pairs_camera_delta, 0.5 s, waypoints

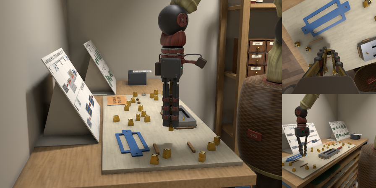R 88 72 883, 0 98 21, 22 -20 95, 14. Base. Camera 1197, -1 -97 -22

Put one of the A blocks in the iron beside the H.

position x=+12 y=-38 z=+131 rotation rx=+0.4 ry=-53.6 rz=-12.0 grip=-5 | base forward=+0 left=+0 turn_left=+0.0
